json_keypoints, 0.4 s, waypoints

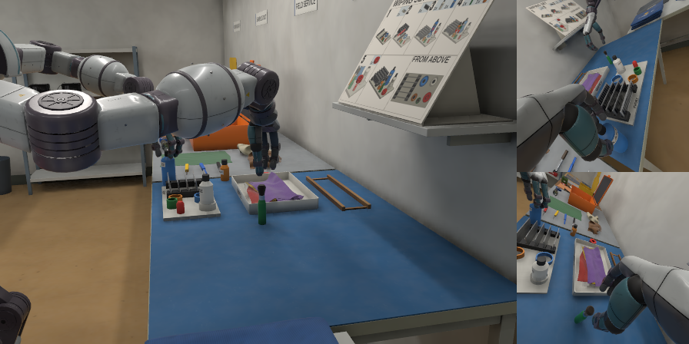R 873 -28 164, 0 1 -100, 39 92 1, 49, tips 21 23 153, 30 93 155, 6 93 154. L 567 402 119, 5 -1 -100, -79 62 -4, 44, tips 21 -26 153, 30 -90 154, 6 -90 154. Base. Camera 765 -1241 455, 7 97 -25, 100 -8 -2
{"right": {"points": [872.5, -29.0, 283.7, 859.2, -60.3, 163.4, 886.1, 3.7, 163.9], "thumb": [21.0, 23.0, 153.2], "index": [30.1, 92.7, 154.7], "middle": [6.1, 93.1, 154.3]}, "left": {"points": [560.6, 402.8, 238.8, 541.5, 421.6, 117.6, 591.6, 382.4, 120.3], "thumb": [21.3, -25.8, 153.1], "index": [29.7, -89.5, 154.2], "middle": [5.7, -90.1, 154.3]}, "base": [0.0, 0.0, 0.000]}

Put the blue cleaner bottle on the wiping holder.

{"right": {"points": [872.6, -29.0, 283.6, 859.3, -60.2, 163.3, 886.1, 3.7, 163.8], "thumb": [21.1, 23.3, 153.3], "index": [30.1, 92.5, 154.6], "middle": [6.1, 92.9, 154.2]}, "left": {"points": [562.4, 401.7, 238.8, 554.8, 411.6, 118.2, 582.1, 390.2, 119.7], "thumb": [21.4, -42.1, 153.2], "index": [29.7, -75.5, 154.3], "middle": [5.7, -75.1, 154.4]}}
